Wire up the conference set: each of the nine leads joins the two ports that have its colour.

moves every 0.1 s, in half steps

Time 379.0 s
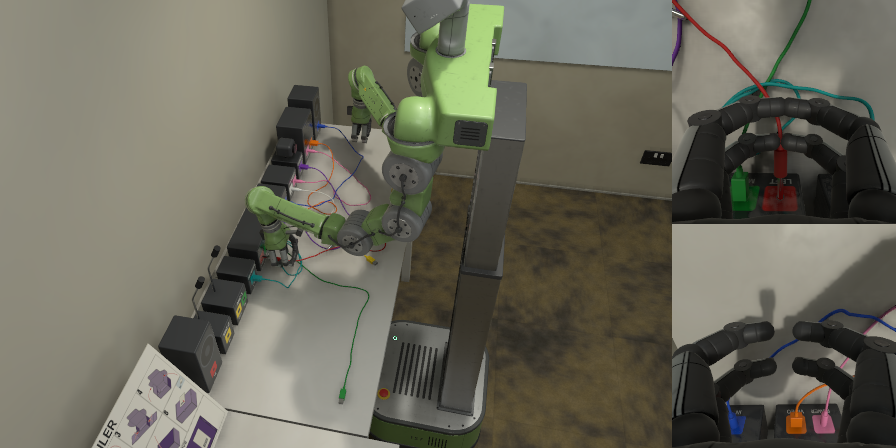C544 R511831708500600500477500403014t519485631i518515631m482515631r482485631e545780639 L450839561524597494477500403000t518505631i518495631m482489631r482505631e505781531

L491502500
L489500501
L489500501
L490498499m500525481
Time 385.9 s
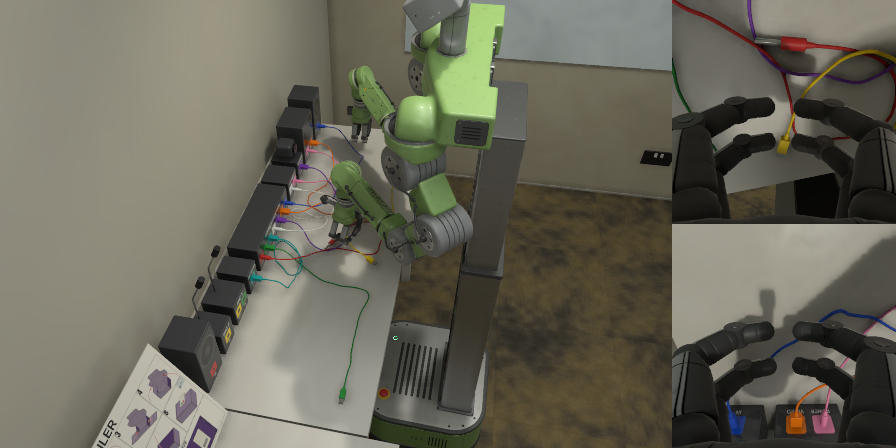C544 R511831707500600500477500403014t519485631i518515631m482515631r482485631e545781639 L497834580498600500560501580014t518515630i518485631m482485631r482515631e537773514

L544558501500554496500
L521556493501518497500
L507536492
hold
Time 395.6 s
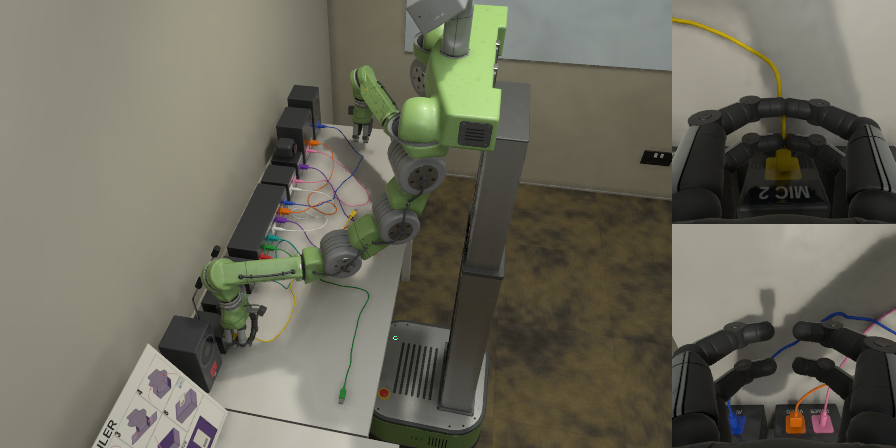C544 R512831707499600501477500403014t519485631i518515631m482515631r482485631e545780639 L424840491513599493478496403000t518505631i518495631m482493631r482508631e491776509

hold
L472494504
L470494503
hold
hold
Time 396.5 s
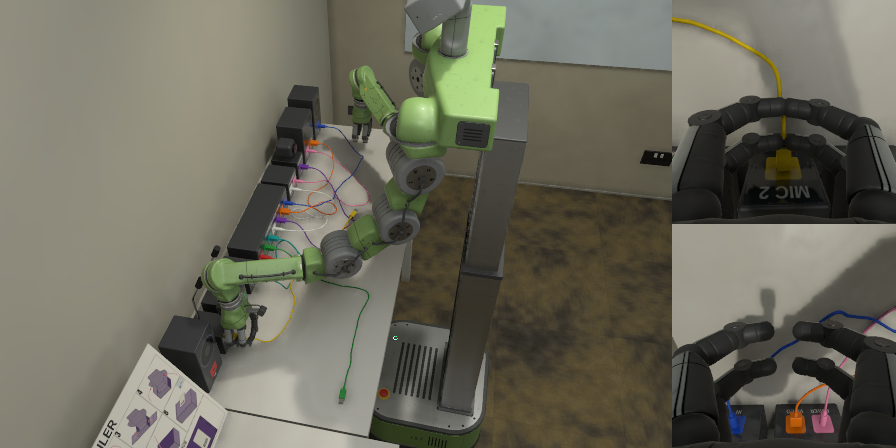C544 R511831707500600500477500403014t519485631i518515631m482515631r482485631e545780639 L424840491513599492478495403000t518505631i518495631m482493631r482508631e491777509

L493498499
hold
hold
hold
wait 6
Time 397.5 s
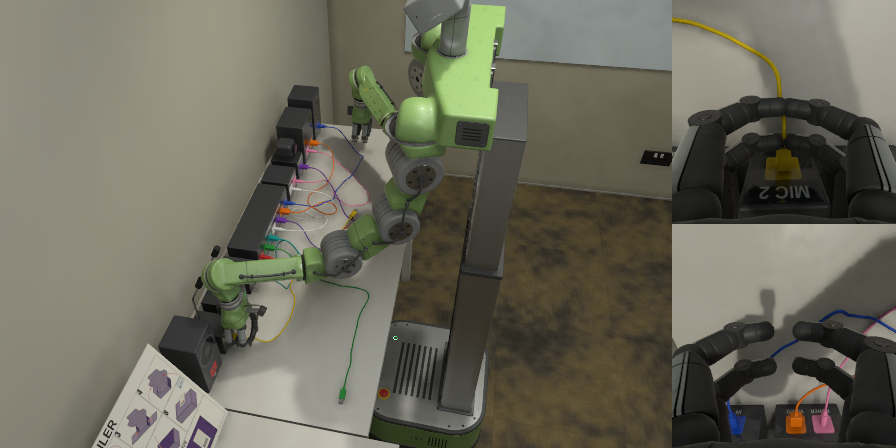C544 R511831707500600500477500403014t519485631i518515631m482515631r482485631e545780639 L424840490513599492478495403000t518505631i518495631m482493631r482508631e492777509

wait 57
Lt500485487i500524481m500523482r500477482
Lt500494494i500511491m500512491r500488491
Lt501506498i500496498m500498498r500501498
Lt501510500i500489500m500493500r500507500
Lm500492500r500508500
Lt500505501m500492501r500508501
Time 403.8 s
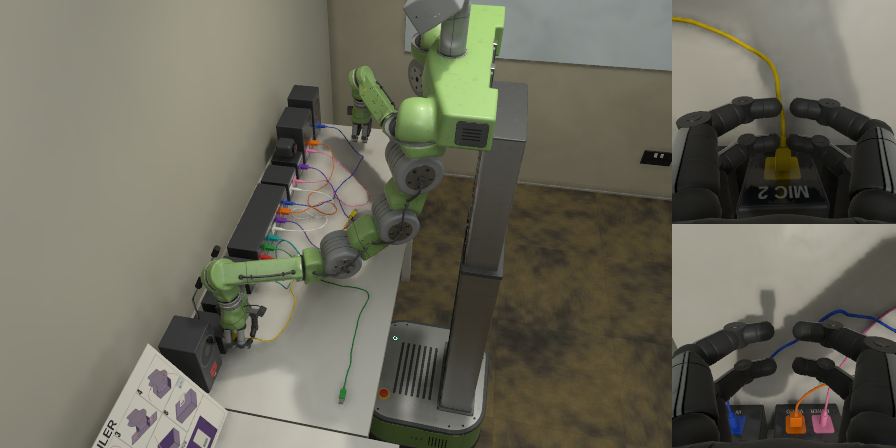C544 R511831707500600500477500403014t519485631i518515631m482515631r482485631e545780639 L424840490512599492478495403009t519513631i518488630m482487631r482513630e492777509

L498498501i500497500m500494500r500505500
Lm500497500r500501500
Lm500501500r500499500
Lr500498500
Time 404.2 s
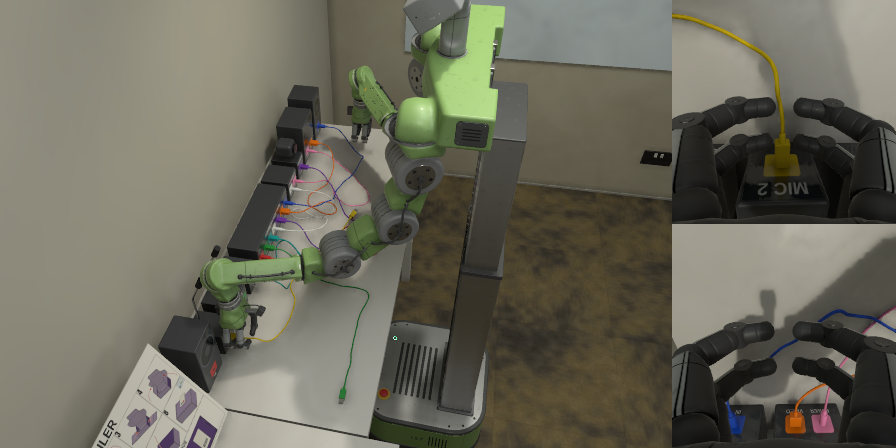C544 R511831707500600501477500403014t519485631i518515631m482515631r482485631e545780639 L423840490512599492478495403014t519515631i518485631m482483631r482516631e491777509

L504486500m500503500
L512460500500502500500
L528448514500508500500
L548454542501520502500
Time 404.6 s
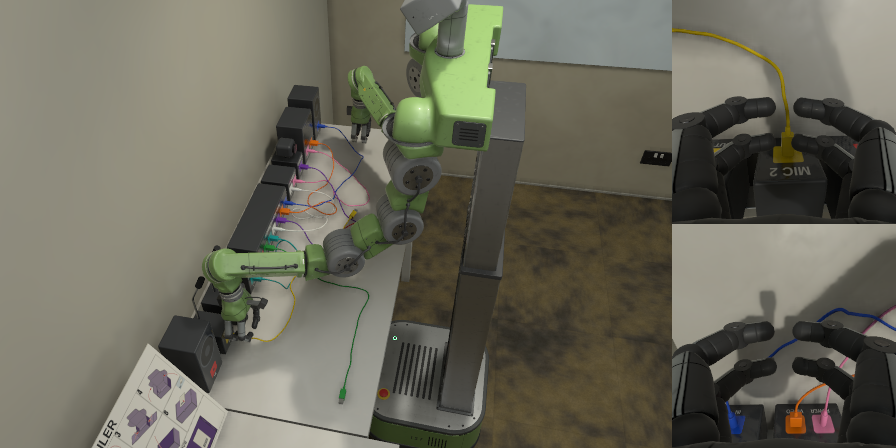C544 R510831707500600500477500403014t519485631i518515631m482515631r482485631e545780639 L425833492512599492475495403014t519515631i518485630m482485631r482515631e494776510

L560472567503530501500
L560488583502534499500
L555498591502536499500
L551502591502540499500
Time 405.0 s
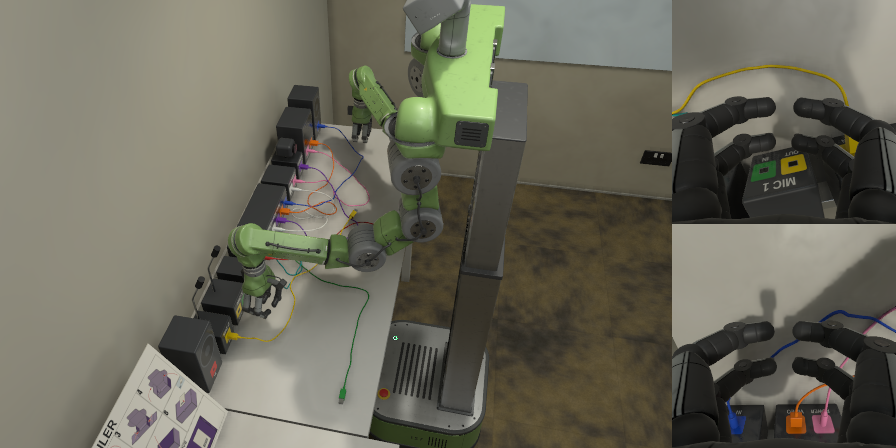C544 R511831707500600500477500403014t519485631i518515631m482515631r482485631e545780639 L439830511508599490450495414014t519515631i518485630m482485631r482515631e508779516

L551502591503542501500
L552502590504544500500
L553500587504546500500
L553500587504546500500
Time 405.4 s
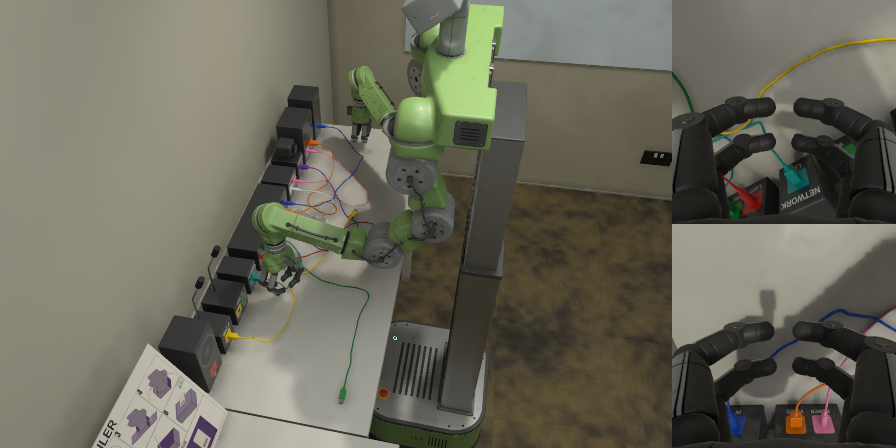C544 R511831707500600500477500403014t519485631i518515631m482515631r482485631e545780639 L450830530504599489424496435014t519515631i518485630m482485631r482515631e520781520

L556500588504546500500
L555502586503546498500
L551502588503548498500
L551500588504548500500
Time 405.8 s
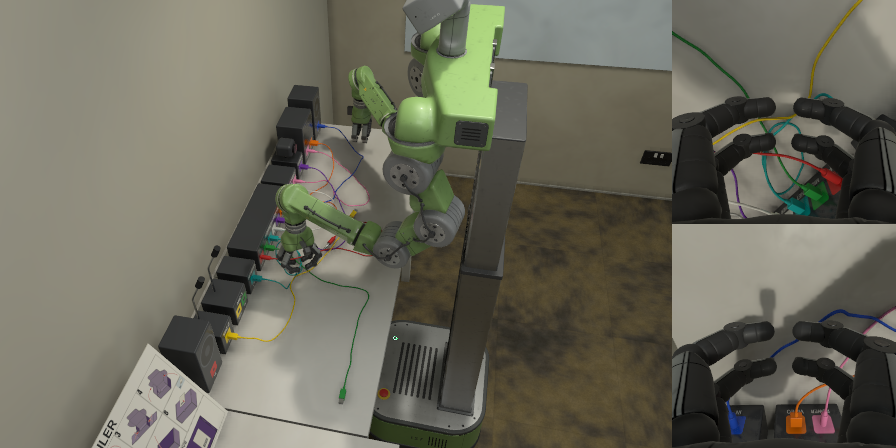C544 R511831707500600500477500403014t519485631i518515631m482515631r482485631e545780639 L460830547501599490408497461014t519515631i518485630m482485631r482515631e528782520

L551500591506548499500
L551502591505546497500
L551500591503544498500
L552500593503544498500
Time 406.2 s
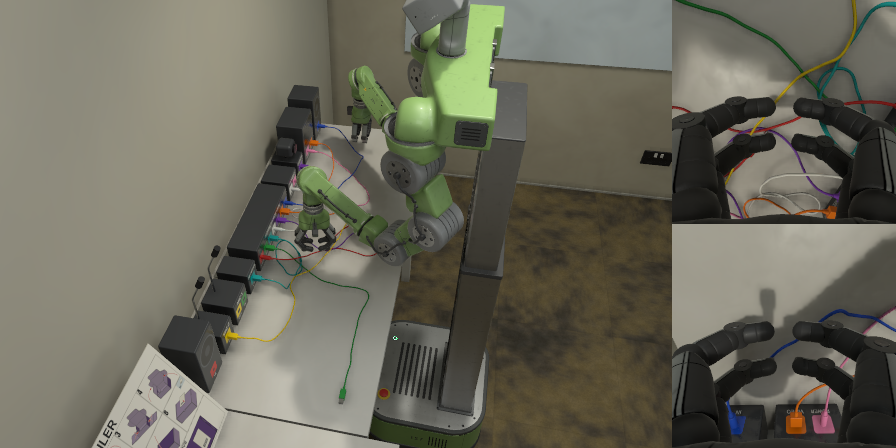C544 R511831707500600500477500403014t519485631i518515631m482515631r482485631e545780639 L472830570498600492400498499014t519515631i518485630m482485631r482515631e529782522

L550500594505544497500
L550500594505542497500
L551500595503540498500
L551500595503536498500
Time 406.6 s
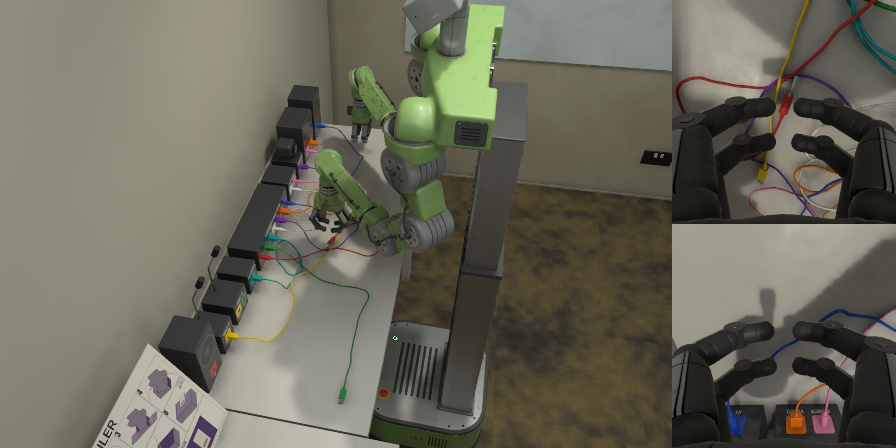C544 R511831707500600500477500403014t519485631i518515631m482515631r482485631e545780639 L482831588497600494404499527014t519515631i518485630m482485631r482515631e527781529

L550514589503532498500
L544538579503528498500
L532554558503518498500
L518558531503508498500
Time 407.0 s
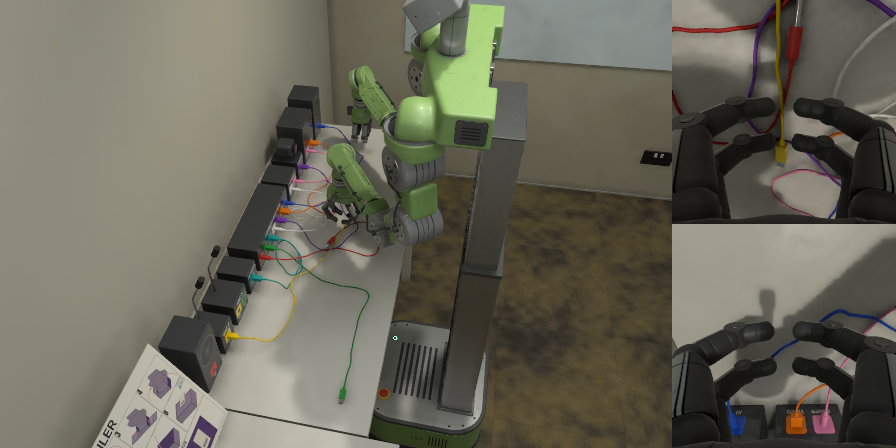C544 R511831708500600500477500403014t519485631i518515631m482515631r482485631e545780639 L491838605498600495411500546014t519515631i518485630m482485631r482515631e525783538

L507546512
L501522502
hold
hold
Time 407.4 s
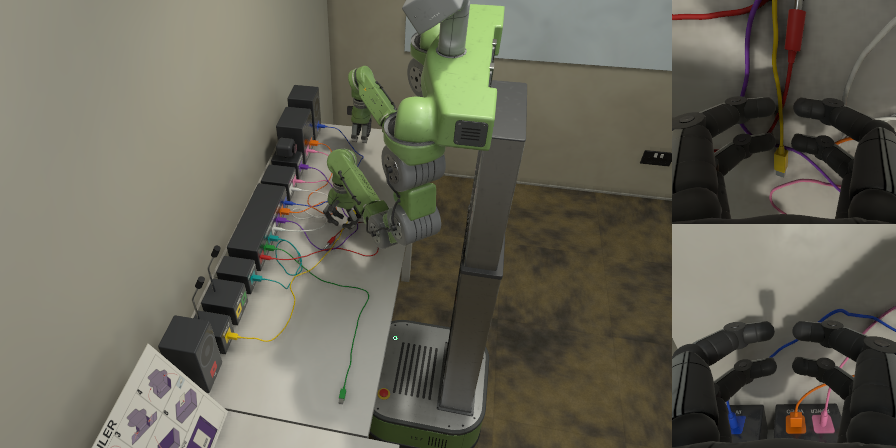C544 R511831707500600500477500403014t519485631i518515631m482515631r482485631e545780639 L492844606498600496411500546014t519515631i518485630m482485631r482515631e525784539

hold
L509502511504500507500
L517506523507498512500
L517510523508498514500
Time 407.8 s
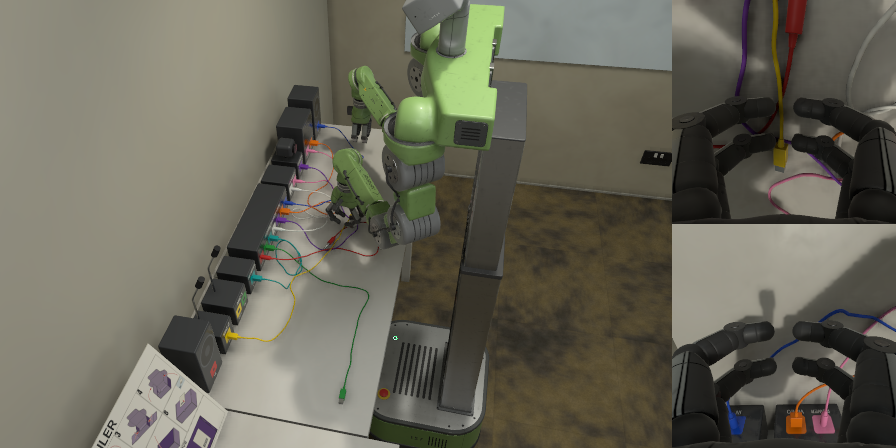C544 R511831708500600500477500403014t519485631i518515631m482515631r482485631e545780639 L494845610492600499411494545014t519515631i518485630m482485631r482515631e527785538

L514514517508498514500
L510520513
L507522508502500503500
L505514504
